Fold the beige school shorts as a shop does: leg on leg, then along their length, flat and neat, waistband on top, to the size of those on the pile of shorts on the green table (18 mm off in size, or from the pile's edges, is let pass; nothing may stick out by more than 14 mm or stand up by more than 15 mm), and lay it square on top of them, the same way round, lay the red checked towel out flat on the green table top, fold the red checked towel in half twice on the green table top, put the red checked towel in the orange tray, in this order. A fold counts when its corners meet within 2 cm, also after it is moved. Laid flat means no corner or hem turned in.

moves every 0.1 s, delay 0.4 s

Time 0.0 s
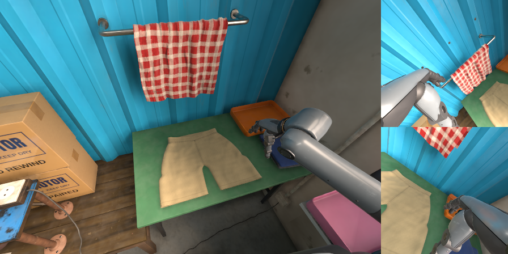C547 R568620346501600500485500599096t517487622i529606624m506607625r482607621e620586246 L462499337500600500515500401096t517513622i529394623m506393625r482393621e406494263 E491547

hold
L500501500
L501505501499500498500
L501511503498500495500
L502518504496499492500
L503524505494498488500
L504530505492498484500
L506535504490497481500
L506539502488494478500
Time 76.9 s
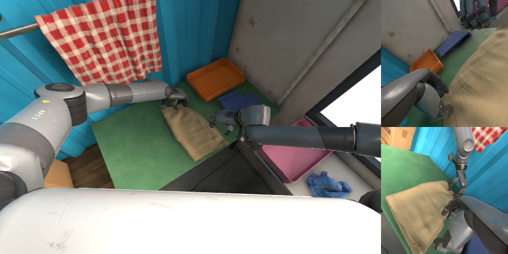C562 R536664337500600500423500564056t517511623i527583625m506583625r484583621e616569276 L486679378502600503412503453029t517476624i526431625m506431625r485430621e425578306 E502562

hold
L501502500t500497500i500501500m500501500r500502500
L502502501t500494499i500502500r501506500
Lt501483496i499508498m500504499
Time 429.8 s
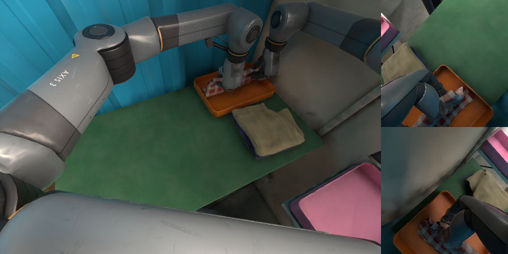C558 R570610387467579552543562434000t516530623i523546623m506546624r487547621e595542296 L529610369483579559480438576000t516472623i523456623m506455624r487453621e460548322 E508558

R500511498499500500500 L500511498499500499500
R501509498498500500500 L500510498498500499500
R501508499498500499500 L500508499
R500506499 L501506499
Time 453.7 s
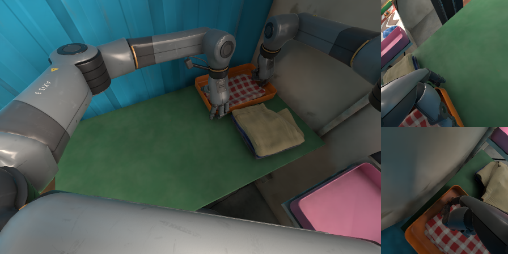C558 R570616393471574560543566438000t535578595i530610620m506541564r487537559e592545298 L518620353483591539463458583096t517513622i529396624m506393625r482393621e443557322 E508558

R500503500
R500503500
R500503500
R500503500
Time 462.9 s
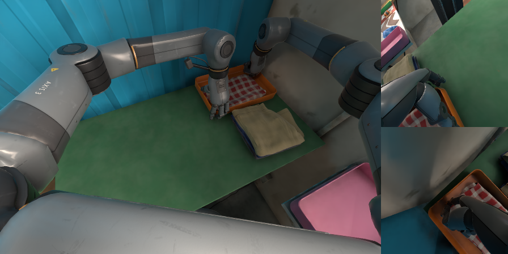C558 R565616409465559573540580455000t535578595i530611620m506541564r487537559e585551301 L518620353483591539463458583096t517513622i529396624m506393625r482393621e443557322 E508558

R500490498i500499500
R500488498
R500487498
R500488497500501500500
R499492496499505502500
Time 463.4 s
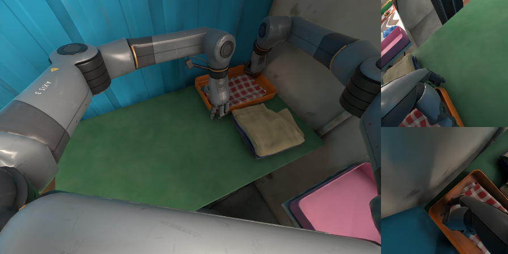C558 R564614409465559573541580455000t535578595i530611620m506541564r487537559e585550301 L518620353483591539463458583096t517513622i529396624m506393625r482393621e443557322 E508558

R499496495498509504500
R499498495498511506500
R499499495498512506500
R500499494497513506500
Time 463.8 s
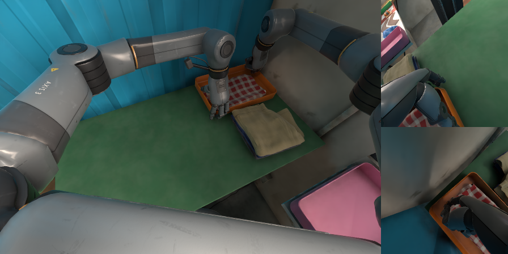C558 R564609408465559573540580455000t535578595i530610620m506541564r487537559e587547300 L518620353483591539463458583096t517513622i529396624m506393625r482393621e443557322 E508558

R499499494497513506500
R499498494498513506500
R499499494498513507500
R499499494497514507500
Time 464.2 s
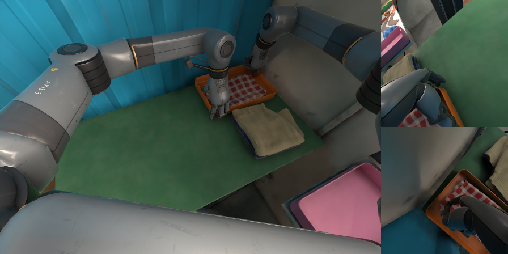C558 R564608406472558576526581447000t535578595i530610620m506541564r487537559e589546300 L518620353483591539463458583096t517513622i529396624m506393625r482393621e443557322 E508558

R500499495497514507500
R500498495497514507500
R500499494497515507500
R499499494497515507500
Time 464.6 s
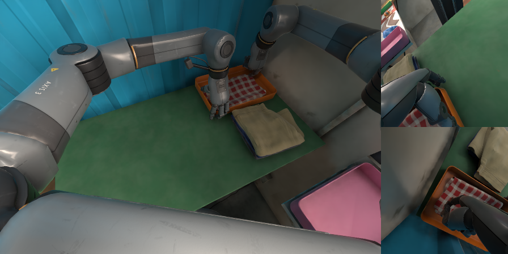C558 R564608403482559579507580441000t535578595i530610620m506541564r487537559e591546299 L518620353483591539463458583096t517513622i529396624m506393625r482393621e443557322 E508558

R499500495497515507500
R500500495497515507500
R500500495497515507500
R500499495497516508500
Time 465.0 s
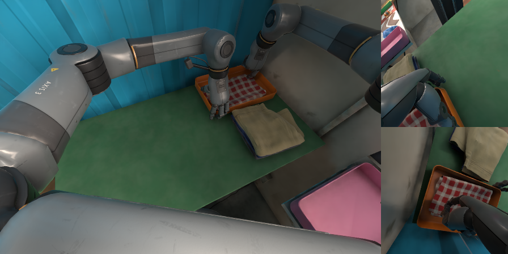C558 R565607401493561579484577438000t535578595i530610620m506541564r487537559e592546298 L518620353483591539463458583096t517513622i529396624m506393625r482393621e443557322 E508558

R500500495497516508500
R501500495497516508500e504497498 Le500501500
R500500495497516508500
R500500496497516508500
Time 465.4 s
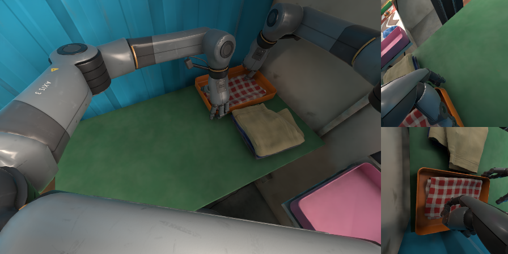C558 R565607399504565576462571441000t535578595i530610620m506541564r487537559e593546297 L518620353483591539463458583096t517513622i529396624m506393625r482393621e443557322 E508558

R501501496497516508500
R501501496496516508500
R501501496496516507500
R501501496497516507500
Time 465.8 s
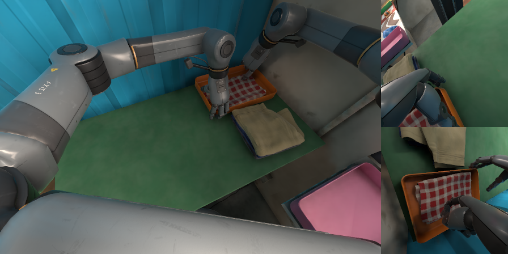C558 R565607396514570570440563451000t535578595i530610620m506541564r487537559e595545296 L518620353483591539463458583096t517513622i529396624m506393625r482393621e443557322 E508558

R501501496497516508500
R502501497497516508500
R502501497497516508500
R502502497497516508500
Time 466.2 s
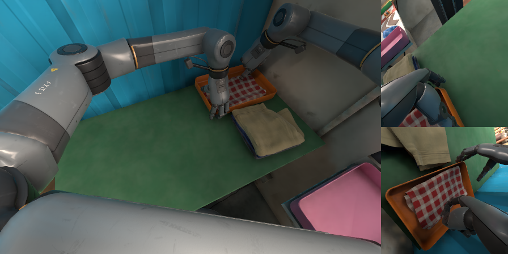C558 R566608394522575562422552465000t535578595i530610620m506541564r487537559e597546295 L518620353483591539463458583096t517513622i529396624m506393625r482393621e443557322 E508558

R502502497497516508500
R502502497497516507500
R502502497497516507500
R502502497497516508500
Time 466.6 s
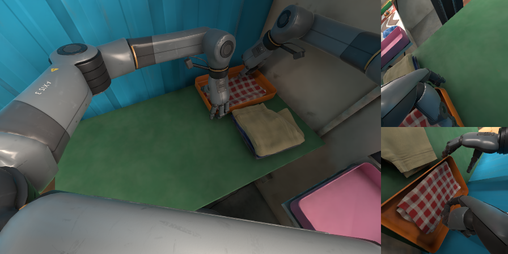C558 R567609393527581552410540484000t535578595i530610620m506541564r487537559e599546294 L518619353483591539463458583096t517513622i529396624m506393625r482393621e443557322 E508558

R503503497497516508500
R503503498497515507500
R503503498497515507500
R503503498497515507500
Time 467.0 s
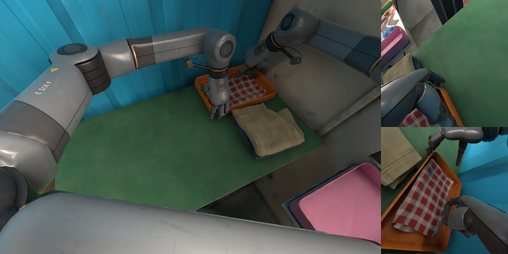C558 R568610391529587541404529506000t535578595i530610620m506541564r487537559e601547292 L518619353483591539463458583096t517513622i529396624m506393625r482393621e443557322 E508558

R503503498497515507500
R503503499498514507500
R503503498498514507500
R503504498497514507500
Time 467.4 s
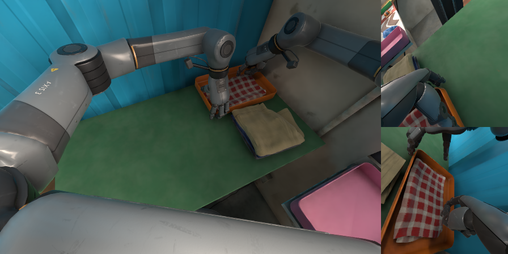C558 R569611390527592530406518527000t535578595i530610620m506541564r487537559e603547290 L518619353483591539463458583096t517513622i529396624m506393625r482393621e443557322 E508558

R503503499497513506500
R503503499497513506500
R503503499498513506500
R503504498498513506500
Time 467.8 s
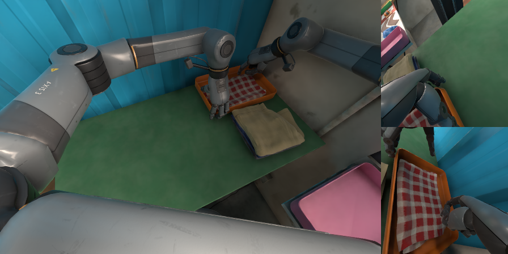C558 R570613389522595521412510547000t535578595i530610620m506541564r487537559e605548288 L518619353483591539463458583096t517513622i529396624m506393625r482393621e443557322 E508558

R504504499498512506500
R504504499498512506500
R503503499498511505500
R502502499498506503500
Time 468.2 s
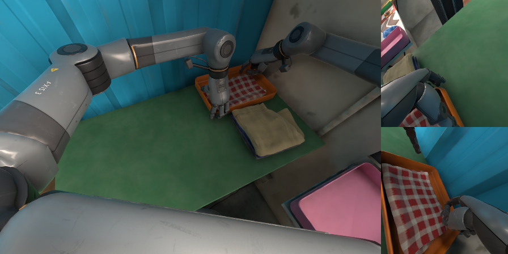C558 R571614388516598513423504564000t535578595i530610620m506541564r487537559e607548287 L518620353483591539463458583096t517513622i529396624m506393625r482393621e443557322 E508558

R502501500
R503501500500501500500 L501500500
hold
hold
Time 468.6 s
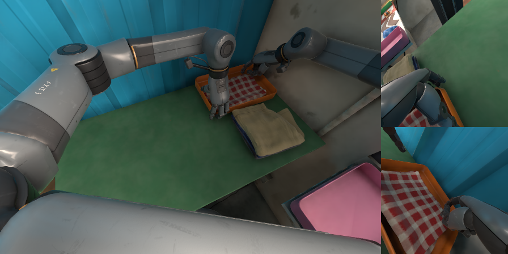C558 R573616387509599507436500577000t535578595i530610620m506541564r487537559e608548286 L518619353483591539463458583096t517513622i529396624m506393625r482393621e444557322 E508558

hold
Rt500493508i500500501m500499505r500500501
Rt497473523i500499502m500500523r501497514
Rt490439531i500497503m500527552r500509544
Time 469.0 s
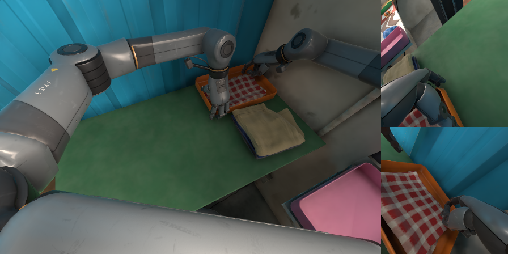C558 R573616387508599507438500578000t535578595i530610620m506541564r487537559e609548285 L518619353483591539463458583096t517513622i529396624m506393625r482393621e444557322 E508558

Rt487429521i500496502m500560553r497547559
Rt485438505r495565546
Rt490462495m500537508r495559517
Rm500519499
Rr499513497
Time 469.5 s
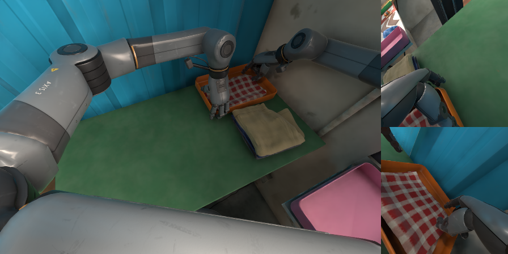C558 R573616387508599507438500578025t530538624i529608623m506550605r488537591e609548285 L518619353483591539463458583096t517513622i529396624m506393625r482393621e444557322 E508558

Rm500506500
hold
hold
R502500500
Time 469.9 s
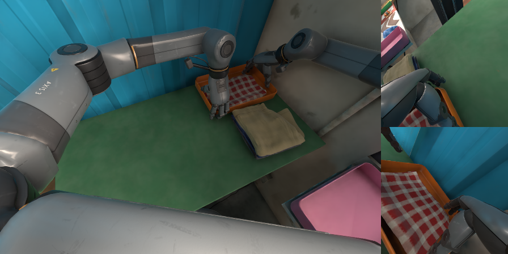C558 R573616387508599507438500578096t517488622i529607623m506603625r482604622e609548285 L518619353483591539463458583096t517513622i529396624m506393625r482393621e444557322 E508558

hold
hold
L500500500
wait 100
Re499495502
Re498489503 Le501502500
Re497485503 Le500503500
Re496484503
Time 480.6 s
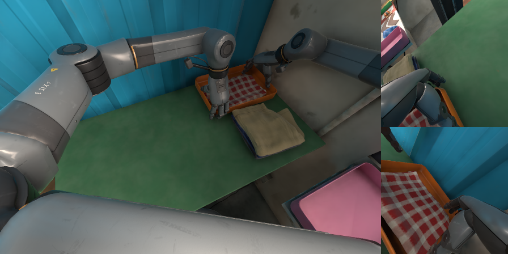C558 R573616387508599506438500578096t517487622i529607623m506607625r482607621e609548285 L518619353483591539463458583096t517513622i529396624m506393625r482393621e444557322 E508558

R500499500500499500500e495484504
R499500500e495485503
Re494485504
Re494488504
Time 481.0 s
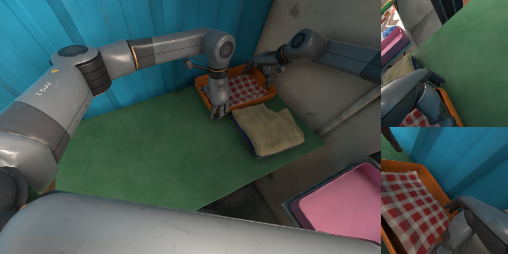C558 R573616387508599506438500578096t517487622i529607623m506607625r482607621e608544286 L518620353483591539463458583096t517513622i529396624m506393625r482393621e443557322 E508558

hold
hold
hold
hold
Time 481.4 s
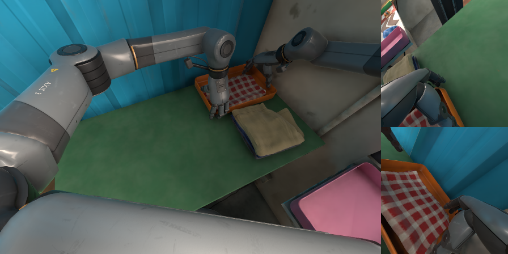C558 R573617387508599507437500578096t517487622i529607623m506607625r482607621e605537288 L518620353483591539463458583096t517513622i529396624m506393625r482393621e443557322 E508558

hold
hold
R501500500
hold
hold
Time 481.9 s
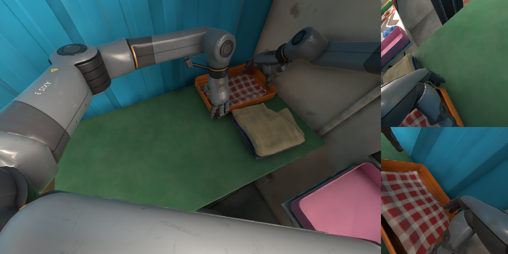C558 R572616387508599507437500578096t517487622i529607623m506607625r482607621e604535288 L518619353483591539463458583096t517513622i529396624m506393625r482393621e443557322 E508558

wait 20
R500500500501501499500t500507502i500496501m500496500r500496500
R499501500501501498500i499495502m500495500r500495500
R499502500502500498500i499495501r500495500
R499504501502500498500m500501500r500496500
R500504501502501497500t500507501i500497501m500499500
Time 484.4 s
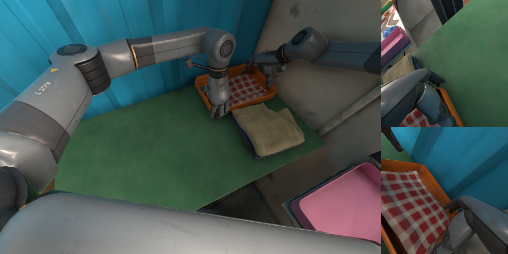C558 R573616387508599507437500578096t517487622i529607623m506607625r482607621e605536288 L518619353483591539463458583096t517513622i529396624m506393625r482393621e443557322 E508558

R500504501502501497500t500501500i500499500m500498500
R500504501502500498500t500503501i500498500m500499500
R501504502502500498500t500508501i500495500m500498500
R501505502t499500500i500501500m500499500
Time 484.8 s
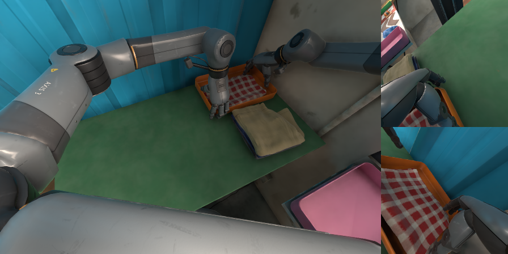C558 R573617388511599509438500578091t517493624i528600625m506603625r483601621e604535289 L518619353483591539463458583096t517513622i529396624m506393625r482393621e443557322 E508558

R501505502t500496499m500498500
R501505502
R502505502
R502504502
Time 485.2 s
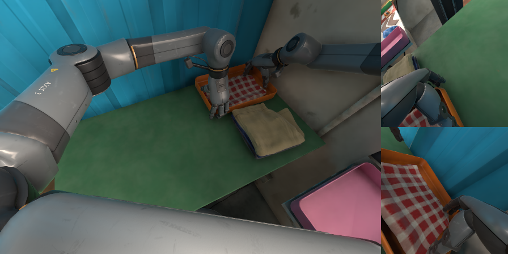C558 R573619388515598512438500579084t517498625i528597625m506601625r483600621e604535289 L518619353483591539463458583096t517513622i529396624m506393625r482393621e443557322 E508558

R502504502
R502504502
R502503501
hold
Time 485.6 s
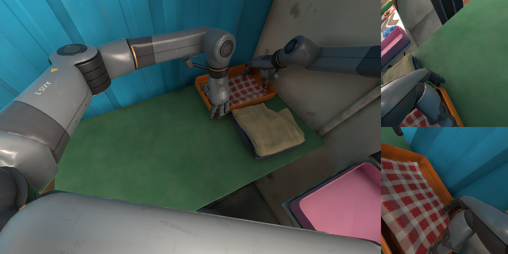C558 R574621389515598512438500579088t517495624i528600625m506600625r483600621e603537290 L518619353483591539463458583096t517513622i529396624m506393625r482393621e443557322 E508558

R500500500
hold
R500500500
hold
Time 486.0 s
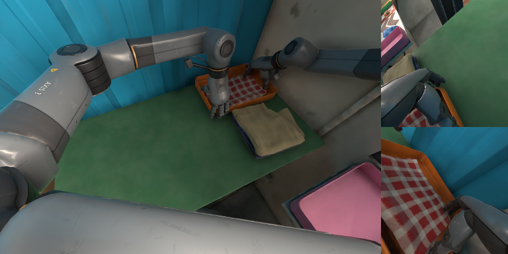C558 R575623390515598512438500579088t517495624i528600625m506600625r483600621e603539290 L518619353483591539463458583096t517513622i529396624m506393625r482393621e443557322 E508558

R500501500
R500501500501500501500
R500502500
R500503499501500501500
R499503499501500501500
R500503500502500501500
R500503500
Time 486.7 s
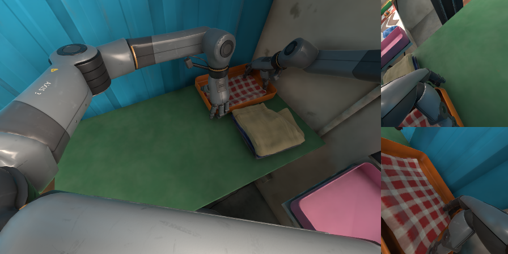C558 R575623390515598513438499579088t517495624i528600625m506600625r483600621e603539290 L518619353483591539463458583096t517513622i529396624m506393625r482393621e443557322 E508558

R500503499501500501500
R499502499501499501500
R499502500501499501500
Ri500499500
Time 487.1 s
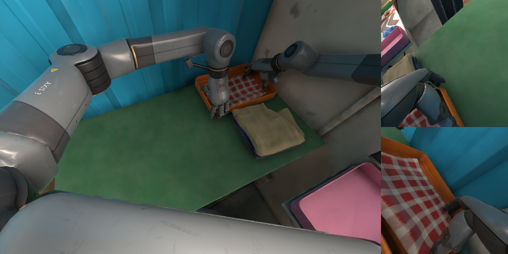C558 R574625390513598515438497579088t517495624i528600625m506600625r483600621e604541289 L518619353483591539463458583096t517513622i529396624m506393625r482393621e443557322 E508558

Ri500499499
R500501499
hold
hold
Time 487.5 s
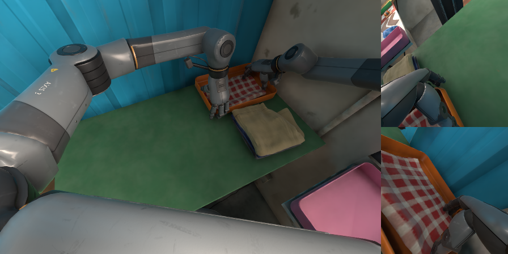C558 R574626390512598516438495578089t517494624i528600625m506600625r483600621e605543289 L518619353483591539463458583096t517513622i529396624m506393625r482393621e443557322 E508558

R500501500
R500501500501500500500
R500501500502500500500
R500502499
R500502499501500500500t500501500
R500502500501500501500
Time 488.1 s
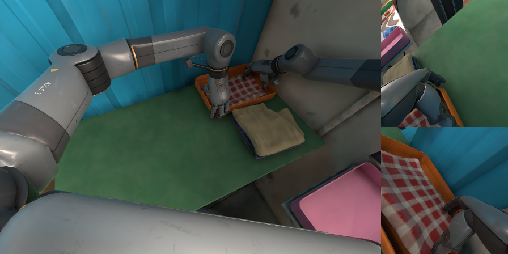C558 R574626390512598516438495578088t517494624i528599624m506600625r483600621e605543289 L518619353483591539463458583096t517513622i529396624m506393625r482393621e443557322 E508558

R500502500501500501500
hold
hold
R500502501t501499501i500502501m500502500r500502500
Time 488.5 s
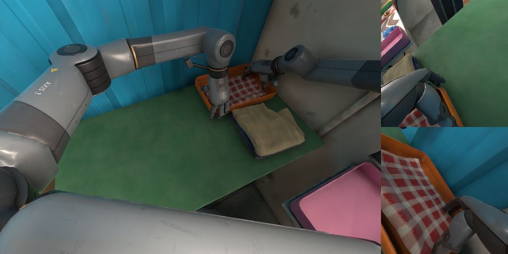C558 R574626390512598518438494578088t516494623i528599624m506600625r483600621e606543288 L518619353483591539463458583096t517513622i529396624m506393625r482393621e443557322 E508558

Rt502497500i500501501m500503500r500503500
R500502502i500502501
R499503502t502497499i500502500
hold
hold
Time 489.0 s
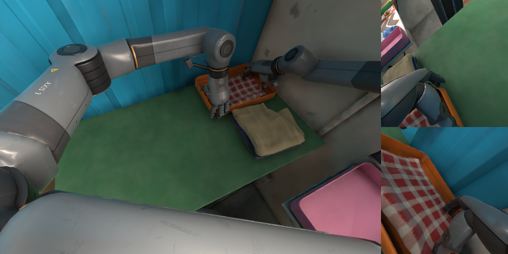C558 R574626390512598518438493578090t516493623i528600625m506600625r483600621e606543288 L518619353483591539463458583096t517513622i529396624m506393625r482393621e443557322 E508558

Rt502500500i500501500
Ri500501500
Ri500501500
Rt502501500
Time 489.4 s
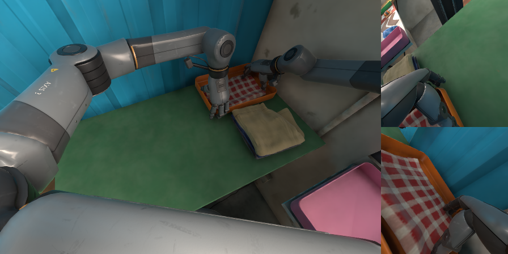C558 R574626391512598518438493578096t516490623i529602625m506602625r482602621e605543289 L518619353483591539463458583096t517513622i529396624m506393625r482393621e443557322 E508558

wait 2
R500502500500500500500t503502500
Rt503503501
R500502501500500499500t503505501
R500503501499501499500
hold
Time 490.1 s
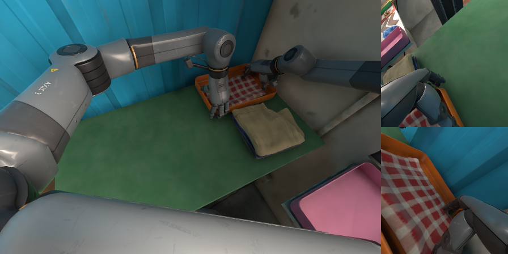C558 R574626391512598518437493578096t516490622i529602625m506602625r482602621e605543289 L518619353483591539463458583096t517513622i529396624m506393625r482393621e443557322 E508558

Rt501503501
hold
Rt500502501
hold
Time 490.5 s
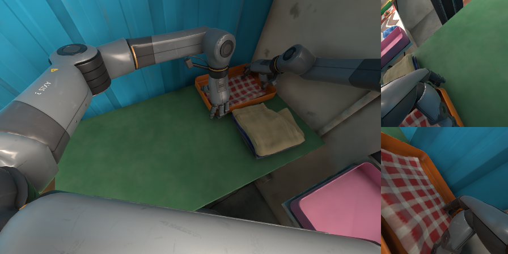C558 R574626391513598517438495578093t518493623i529602625m506602625r482602621e604543289 L518619353483591539463458583096t517513622i529396624m506393625r482393621e443557322 E508558

Rt500502500
R500503501t500499499i500505498m500504500r500504500
hold
R499503502i501505498
R499503502i501505498
Rt500501501
Ri501505498
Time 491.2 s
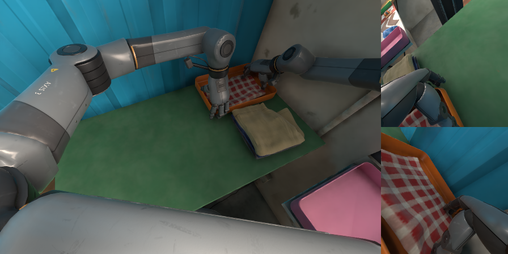C558 R574626391513598517438495578094t518493622i529603624m506605625r482605621e604542290 L518619353483591539463458583096t517513622i529396624m506393625r482393621e443557322 E508558

hold
R500503501t500501500
hold
hold
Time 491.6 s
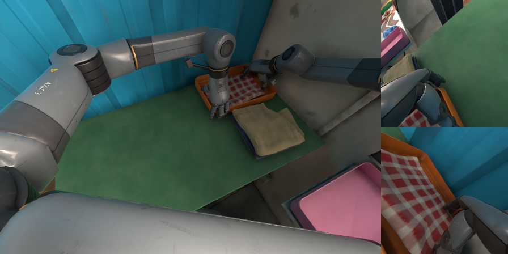C558 R573626392513598517438494578096t518492622i529605624m506606625r482606621e604543290 L518619353483591539463458583096t517513622i529396624m506393625r482393621e443557322 E508558

hold
Ri500502499
hold
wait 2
Rt501500500
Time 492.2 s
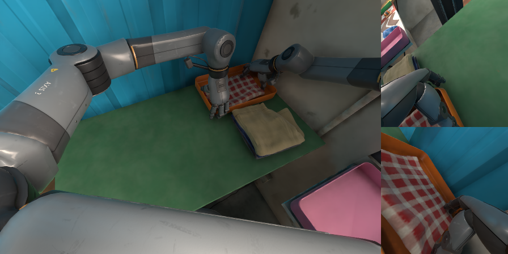C558 R573626392513598517438495578096t517492622i529606623m506606625r482606621e604543290 L518619353483591539463458583096t517513622i529396624m506393625r482393621e443557322 E508558

hold
hold
hold
hold
hold
Ri500503498
hold
hold
Ri500504498
hold
Ri501505497
hold
hold
Ri501505497
Ri501505497
Rt502501500
Ri501505497
Ri501505497
Ri501505497
hold
hold
hold
hold
hold
Rt501501500
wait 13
Rt500500501
Ri500504498
R500501500501500501500
R501501499502499502500
R501501499503499502500t501501500
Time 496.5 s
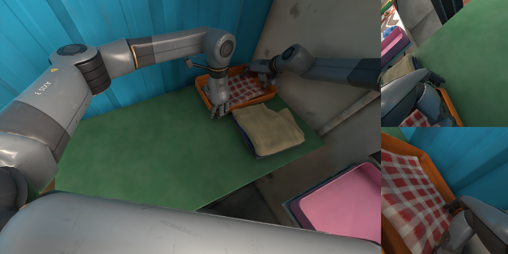C558 R573626392513598517438495578096t518492622i529608623m506606625r482606621e604543290 L518619353483591539463458583096t517513622i529396624m506393625r482393621e443557322 E508558

R501500499503499503500i500499500
R501500499503499503500i500498501 L501500500
R501500499503500503500
R501500499503500502500
